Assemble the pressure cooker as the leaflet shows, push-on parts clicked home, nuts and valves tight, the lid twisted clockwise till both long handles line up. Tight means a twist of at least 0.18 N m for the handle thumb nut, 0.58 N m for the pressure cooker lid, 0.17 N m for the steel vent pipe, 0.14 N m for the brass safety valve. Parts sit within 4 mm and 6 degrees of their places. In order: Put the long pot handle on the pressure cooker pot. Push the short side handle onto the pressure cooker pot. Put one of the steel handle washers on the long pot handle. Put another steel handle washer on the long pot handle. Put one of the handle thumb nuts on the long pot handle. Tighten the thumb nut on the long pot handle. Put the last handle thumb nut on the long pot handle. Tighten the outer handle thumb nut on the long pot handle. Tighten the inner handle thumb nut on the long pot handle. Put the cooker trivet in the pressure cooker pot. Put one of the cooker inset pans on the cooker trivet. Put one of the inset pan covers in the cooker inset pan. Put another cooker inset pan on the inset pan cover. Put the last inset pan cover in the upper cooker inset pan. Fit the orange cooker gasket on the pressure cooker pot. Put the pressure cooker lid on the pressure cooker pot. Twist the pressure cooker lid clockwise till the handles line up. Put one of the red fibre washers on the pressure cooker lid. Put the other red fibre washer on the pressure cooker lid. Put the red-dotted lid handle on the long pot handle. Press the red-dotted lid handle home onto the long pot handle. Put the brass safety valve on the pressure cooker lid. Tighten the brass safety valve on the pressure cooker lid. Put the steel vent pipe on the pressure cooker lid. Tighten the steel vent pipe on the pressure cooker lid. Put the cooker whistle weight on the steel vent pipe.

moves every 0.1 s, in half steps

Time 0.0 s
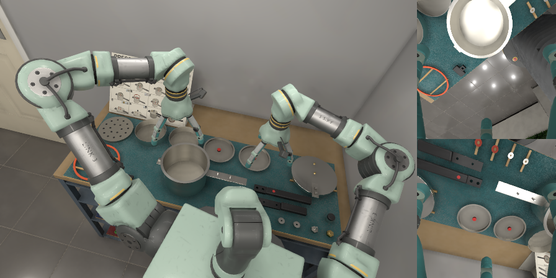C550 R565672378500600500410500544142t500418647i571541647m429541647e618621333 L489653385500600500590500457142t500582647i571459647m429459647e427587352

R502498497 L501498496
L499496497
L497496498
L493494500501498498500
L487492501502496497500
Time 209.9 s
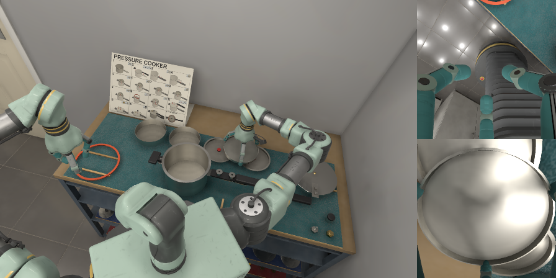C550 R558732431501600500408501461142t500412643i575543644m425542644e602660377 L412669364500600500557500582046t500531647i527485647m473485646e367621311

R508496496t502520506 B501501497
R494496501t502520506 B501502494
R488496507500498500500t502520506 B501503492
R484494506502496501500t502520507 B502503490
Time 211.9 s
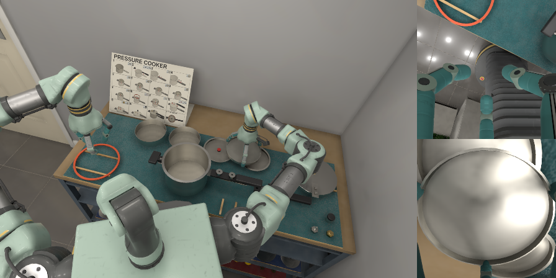C550 R561732430500600500407500462142t500412643i575543644m425542644e594662368 L422669383500600500575500566046t500531647i527485647m473485646e365621343

R459496525501488498500t502520506 B505509474
R460496523501488498500t502520506i482483507 B504509475
R461494522500490500500t502520506 B504508474
R462494520502490501500t502520506 B504508475
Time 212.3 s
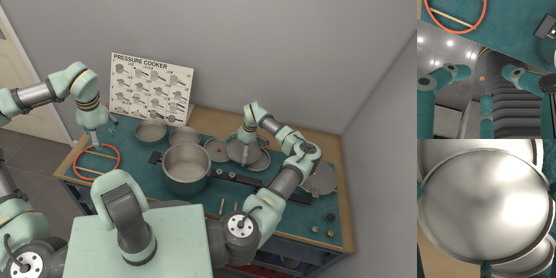C550 R561732430500600500407500462142t500412643i575543644m425542644e591662366 L426669389500600500580500560046t500531647i527485647m473485646e366621352

R464496521500490500500t502520506 B504508476
R466498521500490500500t502520506 B504508477
R465496520500490500500t502520506 B504507478
R469496517500490500500t502520506 B504507479
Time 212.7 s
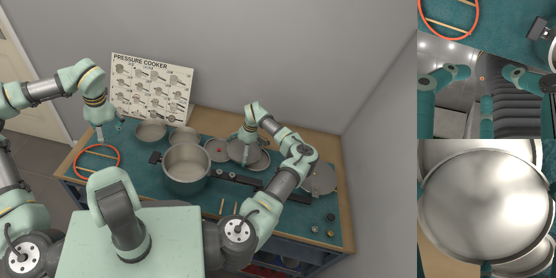C550 R562732430500600500407500463142t500412643i575543644m425542644e588662365 L430669393500600500584500555046t500531647i527485647m473485646e368621361

R470496516501490498500t502520506 B503506481
R473496515501492498500t502520506m514491505 B503506482
R474496514502494501500t502520506 B503506484
R478496511502494501500t502520506 B503505485
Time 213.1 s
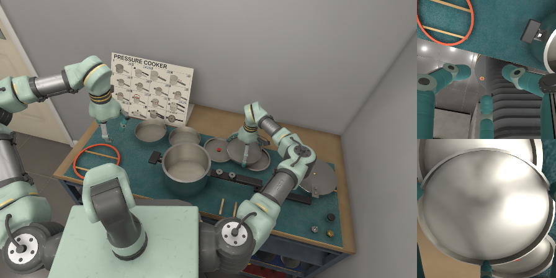C550 R562732430500600500407500462142t500413643i575543644m425543644e585662363 L433669396500600500586500550046t500531647i527485647m473485646e369621367

R478496511500494500500t502520506 B502504487
R484496509t502520506 B502504489
R485496507500496500500t502520506 B501503491
R488494504t502520506 B501502493
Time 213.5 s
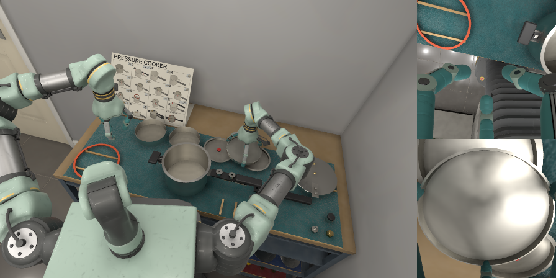C550 R562732430500600500407500463142t500413643i575543644m425543644e584663363 L435669398500600500588500548046t500531647i527485647m473485646e371621371

R491494503t502520506m513490506 B501502495
R494496501500498500500t502520506 B501502497
Rt502520506
Rt502520506
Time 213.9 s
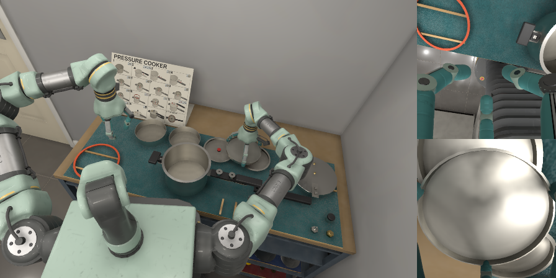C550 R561732430500600500407500462142t500413643i575543644m425543644e583663363 L435669399500600500588500547046t500531647i527485647m473485646e371621372

Rt502520506
Rt502520506
Rt502520506
Rt502520506
Rt502520506
Rt502520506
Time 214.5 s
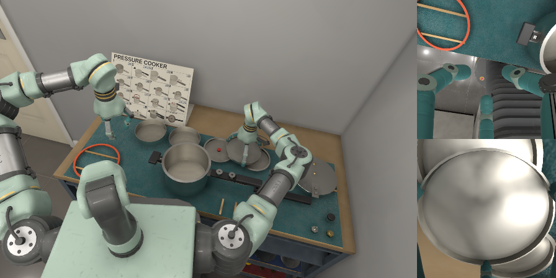C550 R561732430500600500407500462142t500413643i575543644m425543644e583663363 L435669399500600500588500547046t500531647i527485647m473485646e371621372

Rt502520506
Rt502520506
Rt502520506
Rt502520506
R499494497t502520506 L502498497
R498484496t502520506 L516494494502500497500
R495472497t502520506 L533490491504500491500
R493454495500498500500t502520506 L558486486507502486500
